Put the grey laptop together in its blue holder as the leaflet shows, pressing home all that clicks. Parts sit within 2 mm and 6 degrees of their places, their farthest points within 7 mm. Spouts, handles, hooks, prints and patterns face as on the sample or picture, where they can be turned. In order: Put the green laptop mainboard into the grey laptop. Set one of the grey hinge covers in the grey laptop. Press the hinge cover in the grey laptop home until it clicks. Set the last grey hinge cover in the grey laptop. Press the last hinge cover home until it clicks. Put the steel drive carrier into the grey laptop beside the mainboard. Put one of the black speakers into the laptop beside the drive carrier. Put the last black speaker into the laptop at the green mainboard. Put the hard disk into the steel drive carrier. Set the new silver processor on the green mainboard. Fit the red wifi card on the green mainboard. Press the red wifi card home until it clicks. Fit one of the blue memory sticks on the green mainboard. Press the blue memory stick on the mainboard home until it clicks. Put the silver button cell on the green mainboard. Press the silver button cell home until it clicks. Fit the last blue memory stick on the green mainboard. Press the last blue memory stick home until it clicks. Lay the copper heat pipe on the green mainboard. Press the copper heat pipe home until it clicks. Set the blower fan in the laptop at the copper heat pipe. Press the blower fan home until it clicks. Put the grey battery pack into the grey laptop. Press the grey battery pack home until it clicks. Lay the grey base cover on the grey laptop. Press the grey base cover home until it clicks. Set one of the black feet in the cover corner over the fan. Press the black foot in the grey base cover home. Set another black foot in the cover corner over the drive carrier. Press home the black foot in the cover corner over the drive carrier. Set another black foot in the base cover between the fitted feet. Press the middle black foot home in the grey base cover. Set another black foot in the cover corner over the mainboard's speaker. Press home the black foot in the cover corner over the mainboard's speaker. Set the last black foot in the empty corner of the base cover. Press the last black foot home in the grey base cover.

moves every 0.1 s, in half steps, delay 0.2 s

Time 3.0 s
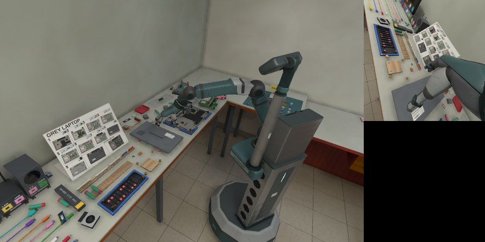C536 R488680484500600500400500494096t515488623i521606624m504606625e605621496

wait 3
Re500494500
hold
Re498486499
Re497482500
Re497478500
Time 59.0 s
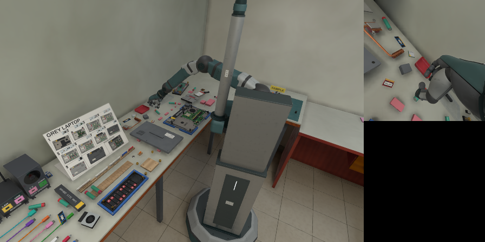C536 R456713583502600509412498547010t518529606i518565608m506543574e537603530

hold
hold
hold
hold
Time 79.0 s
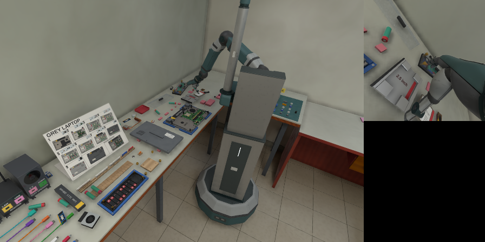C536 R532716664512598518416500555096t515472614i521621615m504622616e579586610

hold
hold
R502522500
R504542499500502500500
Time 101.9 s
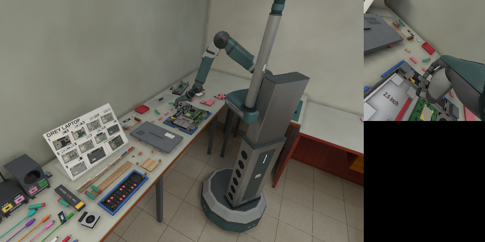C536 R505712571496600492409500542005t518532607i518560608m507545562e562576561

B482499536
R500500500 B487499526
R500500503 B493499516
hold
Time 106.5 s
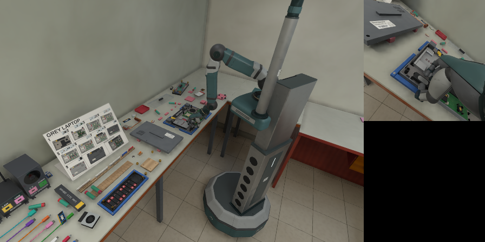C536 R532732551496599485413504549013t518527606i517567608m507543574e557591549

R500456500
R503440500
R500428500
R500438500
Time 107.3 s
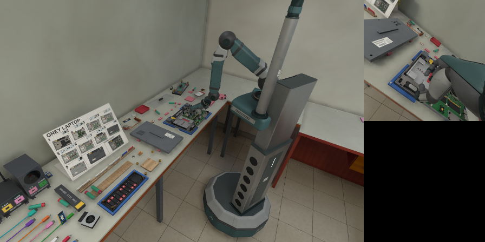C536 R532713551496599485413504549016t517525606i517569608m507543574e567573546

hold
Rt500499501i500501502
Rt500494509i498508510
Rt500482516i497522516
Rt501472516i499529513
Rt501470508i501524506
Rt498481501
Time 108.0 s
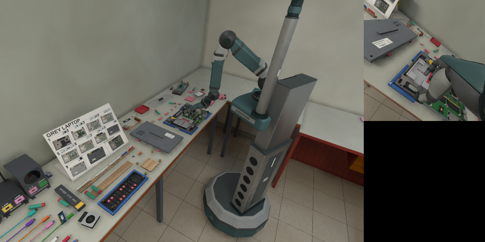C536 R532713551496599485413504549027t518519615i515579619m507543574e568572546

Rt497491499i500507499
Rt497496499
hold
B501500501
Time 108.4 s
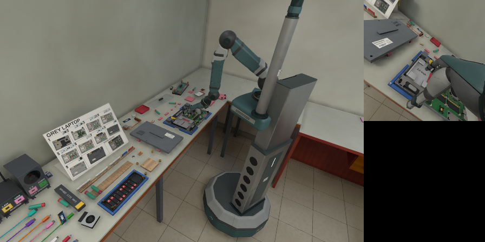C536 R532713551496599485413504549068t517490624i516604624m507543574e568572546

B509500508
B521500519
B535501533
R497502503 B546502544
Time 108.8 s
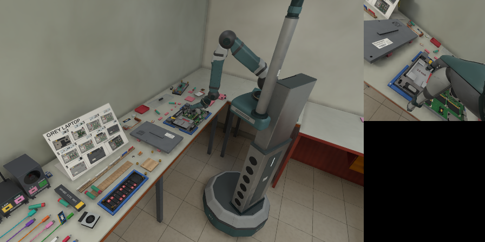C536 R531712552496599485413504548070t515488623i515604624m507543574e567572547

R499500499 B555503552
B561503556
B564504558
B564504558
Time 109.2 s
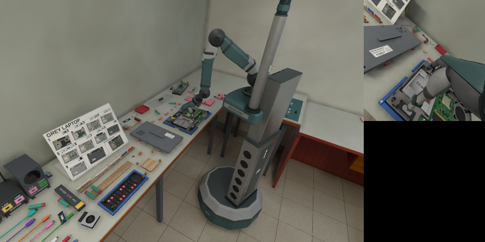C536 R515712553498599485407504536070t515488623i515604624m507543574e553572552

R499500498 B561503555
B555503548
B547502542
B535501532
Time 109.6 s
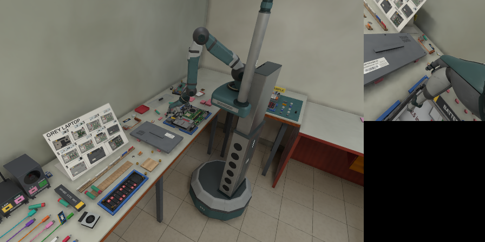C536 R493713553501599484402504520070t515488623i515604624m507543574e531572558

B522501519
R504498500 B510501508
R503498501 B502501495
B499501482
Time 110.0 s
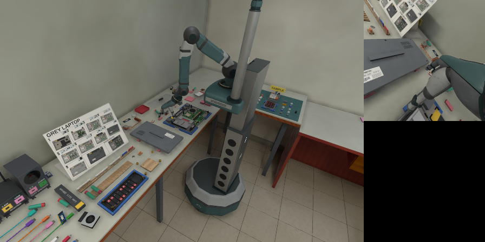C536 R483713551503599485401505512070t515488623i515604624m507543574e518572560

B499501469
R499500503 B500501457
B500501447
R501500502 B500501438
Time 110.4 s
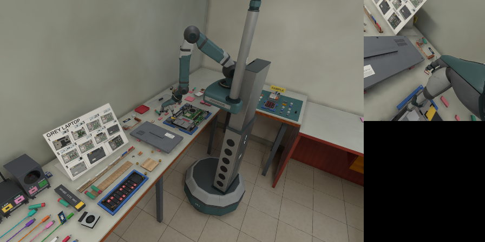C536 R483713558502599485402504518070t515488623i515604624m507543574e518572564

B500501431
B500501426
B500501422
R501500502 B500501421
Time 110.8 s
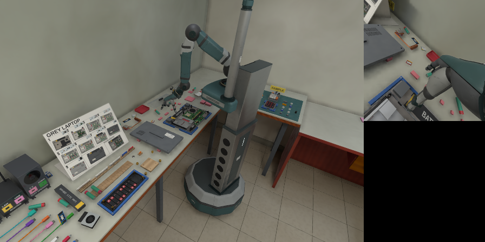C536 R485713580499599485407504536070t515488623i515604624m507543574e520572578

B501501423
B501501425
B500501431
B500501438
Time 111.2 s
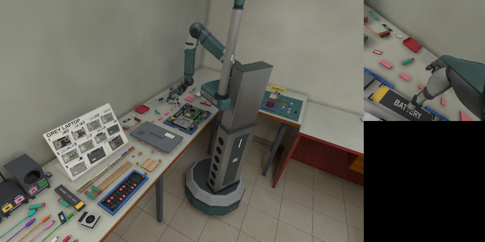C536 R493713605495599486418504557070t515488623i515604624m507543574e527572595

B501501448
B501501458
R498500499 B500501468
B500501481
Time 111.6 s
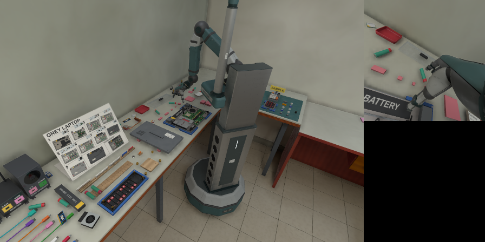C536 R503713623493599487429504570070t515488623i515604624m507543574e535572608

hold
hold
R493500523504498497500t500502501i500497501 B500500500
R487500549509494495500t500511501i500487501
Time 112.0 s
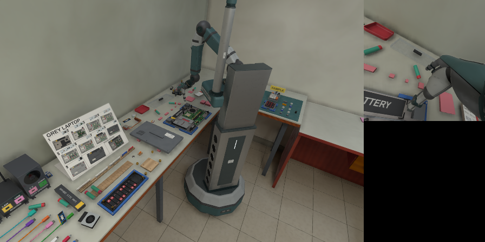C536 R506713627492599487432504573070t515488623i515604624m507543574e539572611

R481500573512490493500t500512501i500487501
R477500591516488490500t500513501i500489500
R475500599519486489500i500490499
R476500602519484489500i500489500
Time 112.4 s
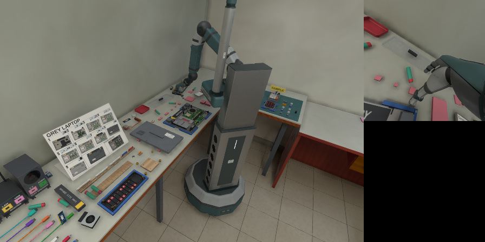C536 R503713639497600493429502570055t515497624i515591626m507543574e540573614

R476498602517484488500t500502498i500489500
R474500601517482488500t500507499i500488500
R474500601517482488500t500509500i500488500
R476500602517482488500t500510500i500493500
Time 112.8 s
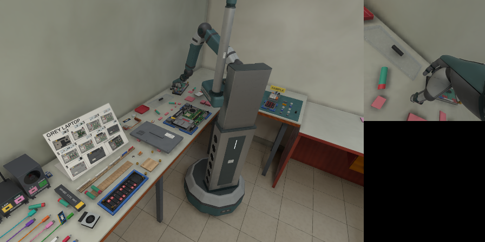C536 R498713660505600506421501561041t515505625i515578626m507543574e542576621

R476500602518480486500t500510500i500495500
R474500601518480486500t500510500i500496500
R474500601517480488500t500511500i500497500
R475502599517480488500t500501499i500497499
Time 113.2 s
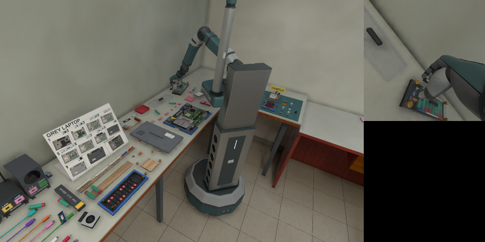C536 R493713682514597519413503549024t515517625i515569626m507543574e543583627

R477506595517480488500t500505499i500493499m500500499
R478510587515482487500t500501500i500499500m499500500
R483518563511488492500t500506499i500497499m500500499
R492522536507492495500t500503500i500503500m500500501
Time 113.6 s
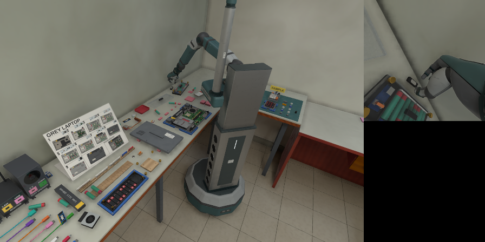C536 R487714704519592533407506537015t515523624i515563625m507543573e543594633

R497516516505496498500
hold
hold
hold
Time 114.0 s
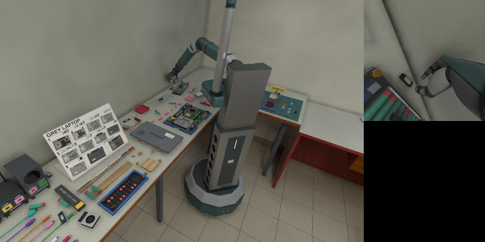C536 R486717711521590538406508532012t515527624i516565625m507543574e542603636

R501522498503496499500
R501542498507494499500
R501548498507494499500
R498540499505494498500
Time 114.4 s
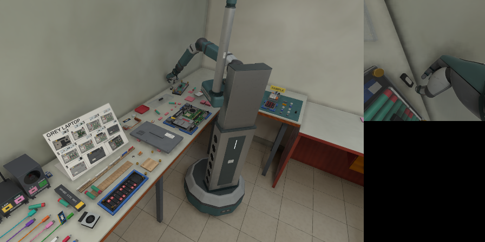C536 R486720711521590539405508531012t515527624i516566625m507543574e542604636

R499534497504496500500
R501530498503498499500
R500524500
R500522500
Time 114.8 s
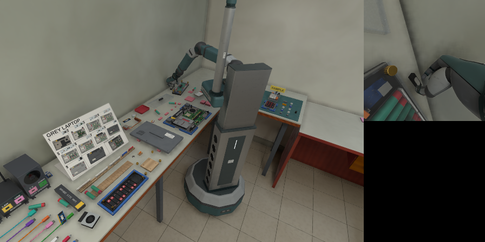C536 R486728711520588544404507528012t515527624i516566625m507543574e541612637

hold
R501504498
hold
R500500500
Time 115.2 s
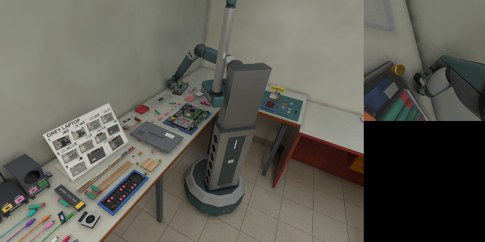C536 R486732711520588544404508528012t515527624i516566625m507543574e541616638

Rt500504500i500497500
hold
hold
Rt500503500i500497500
Rt500503500i500497500
